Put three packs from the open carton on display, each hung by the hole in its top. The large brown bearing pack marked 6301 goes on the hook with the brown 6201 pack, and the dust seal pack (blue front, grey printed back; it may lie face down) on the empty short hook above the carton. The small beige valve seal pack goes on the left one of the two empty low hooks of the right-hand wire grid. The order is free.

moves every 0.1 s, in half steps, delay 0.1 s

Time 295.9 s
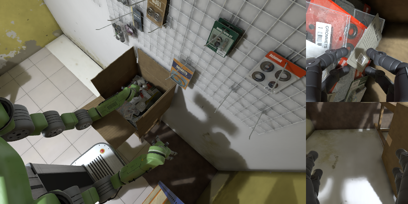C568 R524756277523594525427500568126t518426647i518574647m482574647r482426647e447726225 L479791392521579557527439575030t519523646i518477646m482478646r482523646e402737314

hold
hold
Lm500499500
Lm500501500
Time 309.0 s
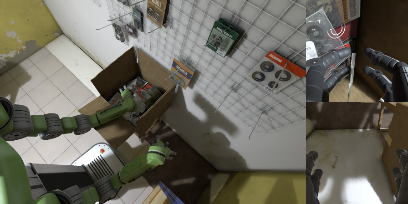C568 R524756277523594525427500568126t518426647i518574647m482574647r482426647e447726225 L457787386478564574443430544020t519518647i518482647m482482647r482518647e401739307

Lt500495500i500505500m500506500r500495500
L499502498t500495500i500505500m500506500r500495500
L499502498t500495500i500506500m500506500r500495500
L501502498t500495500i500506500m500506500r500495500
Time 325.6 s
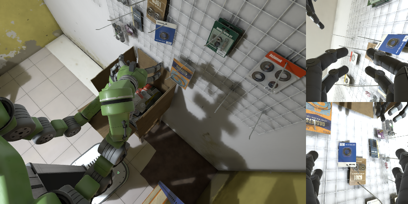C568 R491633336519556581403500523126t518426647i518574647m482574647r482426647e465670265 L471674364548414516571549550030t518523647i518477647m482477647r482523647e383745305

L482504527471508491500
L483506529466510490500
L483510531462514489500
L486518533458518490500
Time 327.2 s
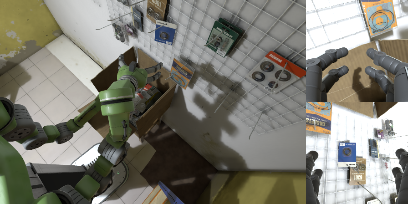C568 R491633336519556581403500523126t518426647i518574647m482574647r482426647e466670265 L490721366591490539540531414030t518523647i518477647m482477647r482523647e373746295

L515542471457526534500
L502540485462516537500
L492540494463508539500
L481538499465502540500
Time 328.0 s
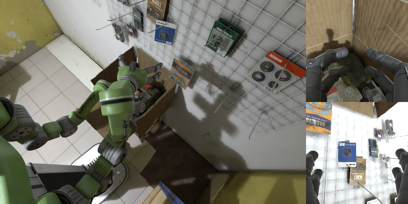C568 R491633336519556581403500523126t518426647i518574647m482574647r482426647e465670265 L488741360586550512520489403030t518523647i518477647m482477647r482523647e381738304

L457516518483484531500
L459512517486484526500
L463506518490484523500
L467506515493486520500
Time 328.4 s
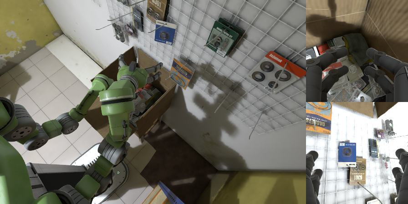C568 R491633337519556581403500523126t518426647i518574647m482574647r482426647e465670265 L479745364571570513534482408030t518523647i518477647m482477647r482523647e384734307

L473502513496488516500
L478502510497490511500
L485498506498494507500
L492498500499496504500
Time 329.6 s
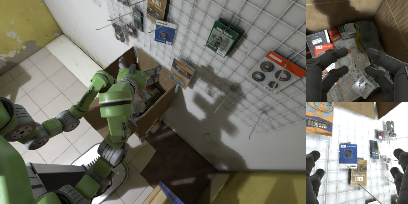C568 R491636335520557580403500525120t518432647i518568647m482568647r482432647e464673264 L473748368559579514545482413030t518523647i518477647m482477647r482523647e386730310

R500576452490516503500t500506500i500489500m500489500r500511500 L523520510493506496500
R495584456489516505500t500505500i500489500m500489500r500511500 L523518510493506496500
R490590470487516506500t500506500i500488500m500488500r500512500 L524518512493506498500
R485594483487514507500t500507500i500489500m500489500r500511500 L524520512491506498500
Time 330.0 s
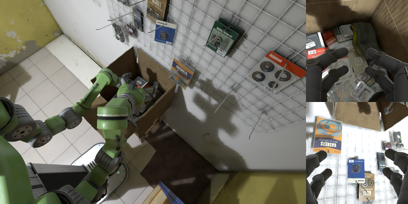C568 R491652325527562574406500535095t518442647i518554647m482554647r482446647e459685257 L478752371562578507541476412030t518523647i518477647m482477647r482523647e389730314

R481594499487510507500t500508500i500489500m500489500r500511500 L524522512493506496500
R476594512487508507500t500508500i500488500m500488500r500512500 L524522512493504496500
R472592520488508509500t500509500i500488500m500488500r500512500 L521522511495504497500
R473590522488508509500t500509500i500488500m500488500r500512500 L521522509495504497500
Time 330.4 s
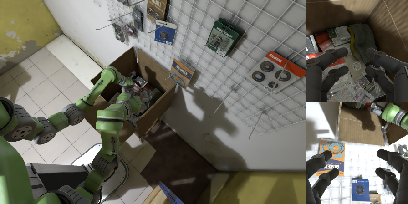C568 R488672324530569566410499543072t518452647i518540647m482540647r482460647e452698254 L484757373563577499537469412030t518523647i518477647m482477647r482523647e393728319

R475590523488508509500t500509500i500488500m500488500r500512500 L522524506
R477590523489508507500t500511500i500488500m500488500r500512500 L522522506498502499500
R481590524490506509500t500512500i500494500m500494500r500506500 L522524506498502499500
R486590524490506509500t500512500i500496500m500496500r500504500 L522524506498502499500
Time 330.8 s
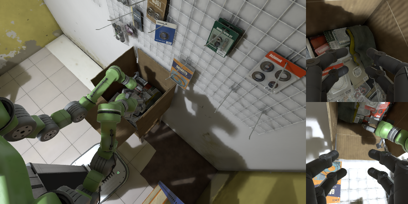C568 R483692330529576558413497549046t518464647i518525647m482525647r482475647e447708254 L489763375564577496534466412030t518523647i518477647m482477647r482523647e397727322

R490592525490506509500t500506500 L522526505
R495592526490506509500t500507498i500486496m500486496r500514496 L519526503
R499592527492506508500t500502500i500499500m500499500r500501500 L518526504500500500500
R501590527491506506500t500504499i500497499m500497499r500503499 L519524503
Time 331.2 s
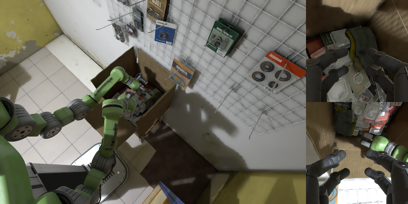C568 R481712335527582550415495553028t518475646i518519646m482519646r482481646e445717255 L494769377564576494533465412030t518523647i518477647m482477647r482523647e400726325

R503590526491506506500t500502501i500506502m500506502r500494502 L519524503
R503590528492506508500i500504501m500504501r500496501 L519526503
R503590528494506508500 L519526501
R503592528495506505500 L517524502
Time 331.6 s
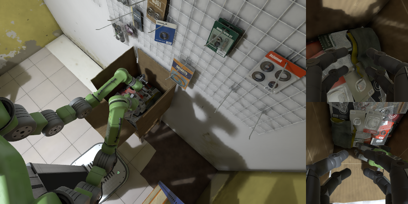C568 R481732342524587543418494557025t518479647i518520647m482520647r482480647e445724256 L498774378564576493533464413030t518523647i518477647m482477647r482523647e403725327

R505590528497504503500 L513516501
R507590527499502502500
R507590527 L499500498
R507590527500500500500
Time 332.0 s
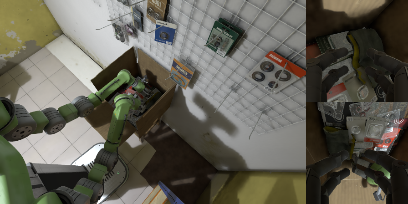C568 R482753348522589539420494560026t518479647i518521647m482521647r482479647e445729257 L501778379564576493533465412030t518523647i518477647m482477647r482523647e406724329

R507590527
R507590527
R507584525
R505574519
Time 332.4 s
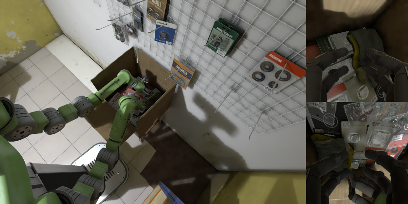C568 R484773355522590538420494560026t518479647i518521647m482521647r482479647e446732259 L501778379564576494533465412030t518523647i518477647m482477647r482523647e405724328

R503560512
R500546508
R501528504
R500510500
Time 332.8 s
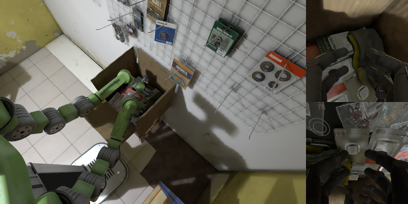C568 R485787358522589539420494560026t518479647i518521647m482521647r482479647e446733261 L501778379564576494533465412030t518523647i518477647m482477647r482523647e405724328

hold
hold
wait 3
R501496498
hold
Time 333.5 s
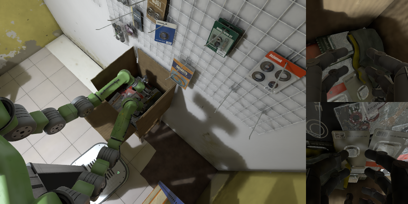C568 R485788359522589539420494560026t518479647i518521647m482521647r482479647e446733261 L501778379564576494533465412030t518523647i518477647m482477647r482523647e405724329

hold
hold
R501506496500502500500 L505506497
R502514491 L511514495
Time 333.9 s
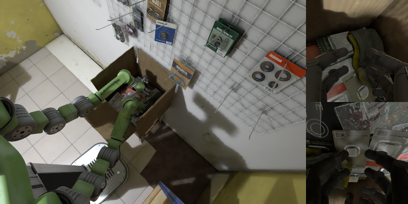C568 R485788359522589539420494560026t518479647i518521647m482521647r482479647e446733261 L501779379565576494533465412030t518523647i518477647m482477647r482523647e405724329

R501520489502504499500 L515522494
R502520491502504499500 L517524493
R500518494 L517524493
R501516496500502500500 L517522493
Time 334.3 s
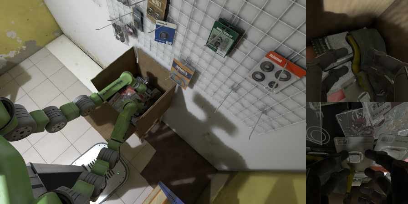C568 R486792357524589539422493562026t518479647i518521647m482521647r482479647e446734259 L505784378564576493533465412030t518523647i518477647m482477647r482523647e408723330

R499512498 L513522494
R500508500 L510518497
R499506498 L508514498
L507510496
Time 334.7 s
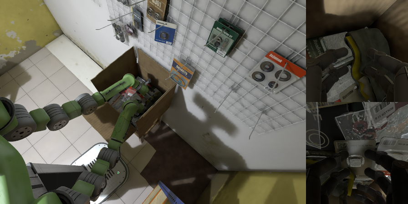C568 R486794357524589539422493563026t518479647i518520646m482521647r482479647e446734260 L508788378565576493533465412030t518523647i518477647m482477647r482523647e411721331

L503506497
hold
hold
hold
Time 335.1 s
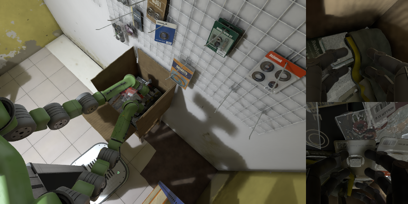C568 R486794357524589539422493563026t518479647i518521646m482521647r482479647e446734260 L508790378565576494533465412030t518523647i518477647m482477647r482523647e413720332

R499506496 Lt500496500i500503500m500503500r500497500
R499506496498500499500 L499498498499498498500t500494500i500505500m500506500r500495500
Ri500501501 Lt500494500r500495500
Lt500494500i500505500m500506500r500495500
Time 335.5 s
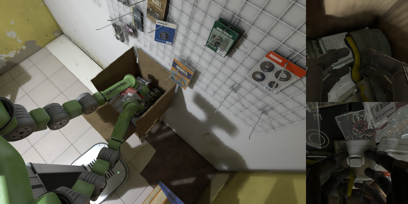C568 R486794357524589538422494563026t518479647i518521646m482521647r482479647e446734260 L508790378565576494533464413022t518519647i518480647m482481647r482520647e413720332

R499506496 Lt500494500i500505500m500506500r500495500
Ri500502501 Lt500494500i500505500m500506500r500495500
Lt500494500i500505500m500506500r500494500
Rt500500499 Lt500494500i500505500m500506500r500494500
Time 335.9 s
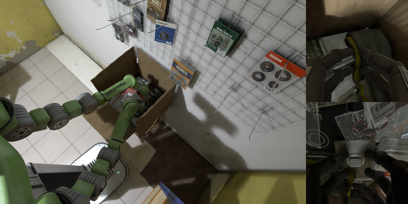C568 R486794357524589538422494563025t518479647i518520646m482521647r482479647e446734260 L509790378565576494533464413009t518511647i518486647m482487647r482514647e413720332

Lt500494500i500505500m500506500r500494500
Lt500494500i500505500m500506500r500494500
Lt500494500i500505500m500506500r500494500
Lt500495499i500506499m500507499r500493499
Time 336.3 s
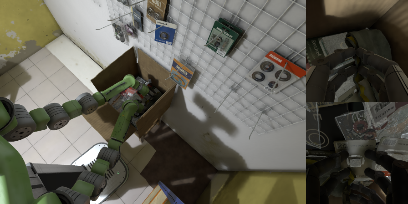C568 R486794357524589538422494563026t518479646i518521646m482521647r482479647e446734260 L509790378565576494533464413000t518504647i518491647m482492648r482509648e413720332

Rt500500501 Li500507499m500507498r500492498
Li500507499m500507498r500494498
L500496500502502499500i500508499m500505498r500495498
Ri500503501 L505494505505502497500t500491496i500513494m500514493r500485493
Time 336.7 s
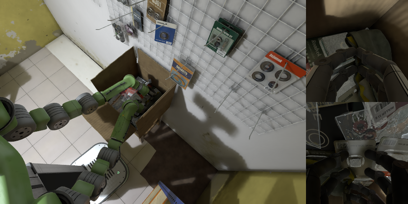C568 R486794357524589538422494563025t518479647i518521646m482521647r482479647e446734260 L509790378565576494533464413000t518504648i518492649m482493649r482509649e413720332

L508490508506500492500t500479488i500529482m500531481r500469482
L510488508506500492500t500469479i500542468m500543467r500456467
Ri500503502 L511486510506500492500t500467476i500544464m500544464r500456464
L513484509508500490500m500543464
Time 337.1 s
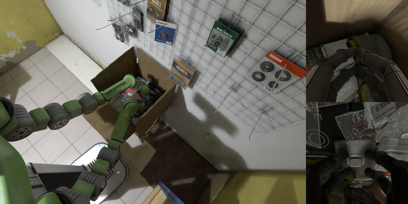C568 R486794357524589538422494563025t518479647i518521646m482521647r482479647e446734260 L511788380569573497531467411000t518502647i518493648m482496647r482506647e413720332

L511488510508500490500
L510490508506500492500m500543465
R499508496 L508490506504500493500
Ri500503501
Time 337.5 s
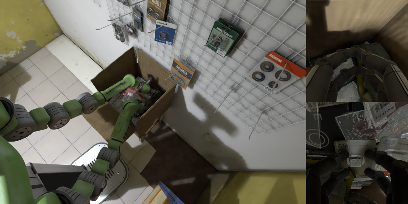C568 R486794357524589538422494563025t518479647i518521647m482521647r482479647e446734260 L513785382573568500529469409000t518502647i518493648m482497647r482506647e413720332

Rt500499500
hold
hold
L500498500
L502494501501500498500
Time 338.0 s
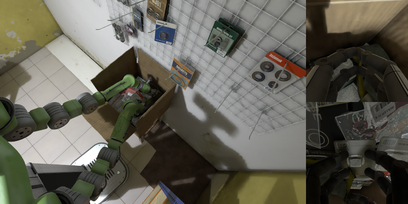C568 R486794357524589538422494563026t518479646i518521647m482521647r482479647e446734260 L514785382574567500528469409000t518502647i518493648m482497647r482506647e413720332

Ri500504501 L507488504503500495500
L508486506504500493500
L510484506506500492500
L507486504506498492500
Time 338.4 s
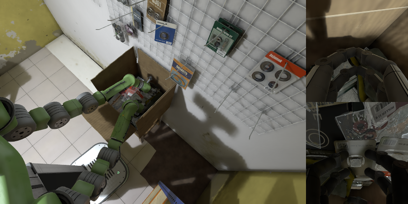C568 R486794357524589538422494563026t518479646i518521646m482521647r482479647e446734260 L515783384577564502527470409000t518502647i518493648m482497647r482506647e413720333

L507486504506500492500
L505490503503500495500
hold
Lt500503500i500502499m500499500r500499499
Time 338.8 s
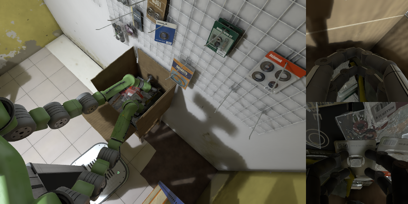C568 R486794357524589538422494563026t518479646i518521646m482521647r482479647e446734260 L517781385579561504526472408000t518502647i518493648m482497647r482506647e413721332

Li500501499m500498499r500500499
Lt500503499i500500499m500498499r500500499
Ri500503502 Lt500496497i500508496m500506496r500492496
Lt500493496i500510495m500510495r500490495
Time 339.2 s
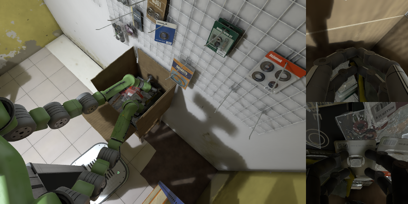C568 R486794357524589538422494563026t518479646i518521646m482521647r482479647e446734260 L517781385579561504526472408000t518506647i518492647m482493647r482507647e413721332

Rt500500501 Lt500485491i500523487m500522487r500477487
Ri500504502 L494500491499500502500t500490494i500516491m500516491r500484491
L487502483496500507500t500506499i500498498m500498498r500502498
L481506476492500510500t500521501i500481501m500480501r500519501
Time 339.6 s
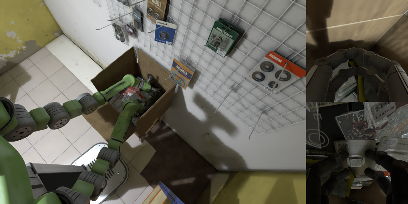C568 R486794357524589538422494563026t518479647i518521647m482521647r482479647e446734260 L516781384578562503527471408000t518505645i518494646m482495645r482506646e412721332

L479504477492500510500t500523501i500477501m500476501r500523501
Rt500499500 L479510477493500512500t500516502i500481502m500481502
L482512478491500513500t500506500i500491500r500509500
L485518481491500513500t500501500i500498500m500498500r500502500
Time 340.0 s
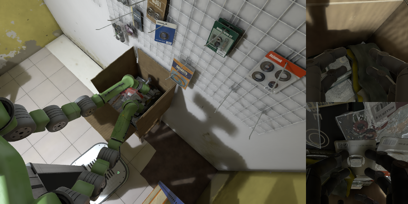C568 R486794357524589538422494563026t518479647i518521647m482521647r482479647e446734260 L512783379573569500530468410038t518528647i518473647m482473647r482527647e410724329

Ri500504501 L490524486492502510500t500499500
Rt500499499 L494526487494502510500m500501500
L496522486494500510500i500501500r500499500
L502514485
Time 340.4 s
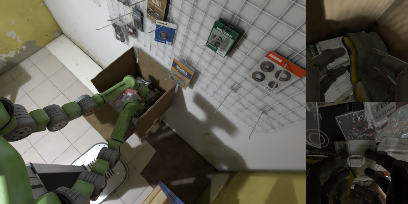C568 R486794357524589538422494563026t518479646i518521647m482521647r482479647e446734260 L510788376567574496532466412039t518527647i518473647m482473647r482527646e411722330

L509508485499500502500
L512502484t500499500i500501500m500501500r500499500
Rt500500501i500503501 L514498484
L514500484
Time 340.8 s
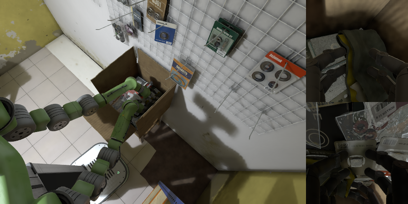C568 R486794357524589538422494563027t518478646i518521647m482521647r482479647e446734260 L512790374566575495532465412037t518527647i518473647m482473647r482527646e413721329

L513500486
Rt500501500 L508500490
hold
hold
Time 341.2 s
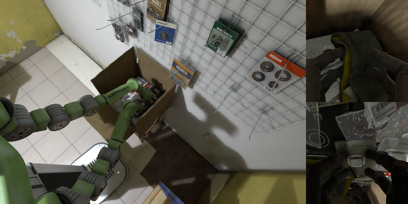C568 R486794357524589538422494563027t518479647i518522647m482521647r482479647e446734260 L514791371566575495532465412036t518526646i518474647m482474647r482526646e415720329

hold
Ri500502501 L498498501t500495500i500505500m500505500r500495500
L499498504498500501500
L499500504t500495500i500505500m500505500r500495500
L499500504t500495500i500505500m500505500r500495500
L497502503t500495500i500505500m500505500r500495500
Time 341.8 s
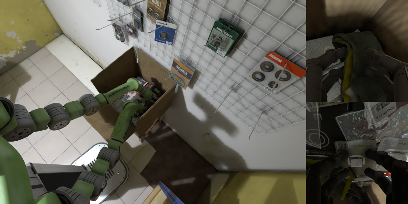C568 R486794357524589538422494563026t518479647i518522647m482521647r482479647e446734260 L514791372566575494532465412027t518521646i518478647m482478647r482522646e416719330

L497500503t500495500i500505500m500505500r500495500
Rt501500500 L497500503t500495500i500505500m500505500r500495500
L497500503t500495500i500505500m500505500r500495500
Ri500501501 L497500503t500495500i500505500m500505500r500495500
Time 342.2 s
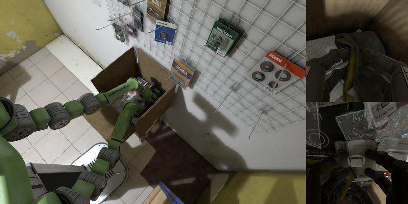C568 R486794357524589538422494563026t518479647i518522647m482521647r482479647e446734260 L514791373566575494532465412015t518515646i518484647m482484647r482516646e416718331

L497500503t500495500i500505500m500505500r500495500
Lt500495500i500505500m500505500r500495500
Rt499500500 L498500501t500495500i500506500m500506500r500494500
L498500501t500494499i500507499m500506499r500494499
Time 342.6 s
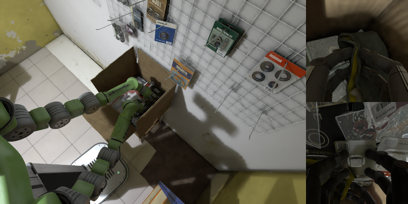C568 R486794357524589538422494563026t519479647i518521647m482521647r482479647e446734260 L514792374566575494533464412005t518510647i518488647m482488647r482512647e416718331

L498500501t500493499i500508499m500507499r500493499
Lt500497499i500504499m500508499r500491499
Lt500496498i500506498m500504498r500495498
Lt500484492i500522489m500521489r500478489
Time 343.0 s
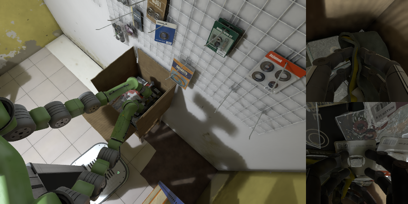C568 R486794357524589538422494563026t518479647i518521647m482521647r482479647e446734260 L514792375566575494532464412004t518509648i518489649m482490649r482511649e417717332

Lt500476488i500532482m500531482r500468481
Lt501480490i500527486m500526486r500474486
Li500528485m500526486r500473485
Lt500480490m500527485r500472485
Lt500479489i500529484m500528484r500471484
L498496499t500478489i500531483m500529484r500470483
L497492503502500499500t500478488m500530483
Rt501499500 L495486505503500497500t500477488i500532482m500531482r500469482
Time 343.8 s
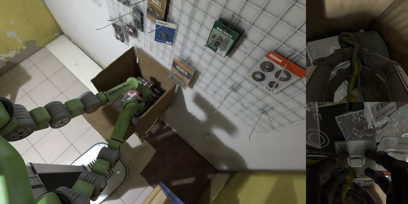C568 R486794357524589538422494563026t518479647i518521647m482521647r482479647e446734260 L514792375566575494533464412002t518508648i518490648m482491648r482510648e417717332

L496480507505500495500t500477487i500533481m500532481r500468481
L496480509504500493500t500476487i500534480r500467480
L502482514506500492500t500476486i500535479m500533480
L504484515508500492500t500475486m500534480r500466479
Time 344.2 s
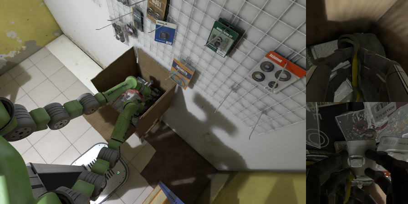C568 R486795357524589538422494563026t519479647i518521647m482521647r482479647e446734260 L513789377568573496532466411002t518507648i518490648m482491648r482510648e414720331

L504486515508500490500t500474485i500536478m500535478r500465478
Rt499500500 L505486517508500490500t500473484i500538476m500537476r500463476
L507486517508500490500t500470481i500542471m500540472r500459471
Ri500500501 L506488513506500490500t500467479i500545467m500543468r500456468
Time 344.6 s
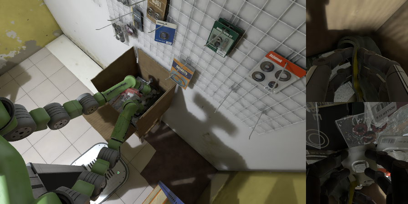C568 R486795357524589538422494563027t519478647i518521647m482521647r482479647e446734260 L514786381573568500529469410001t518507648i518490648m482491647r482510648e413720332

Ri500499500 L502492506t500466477i500547464m500545465r500455465
Ri500499499
L497496497502500499500
hold
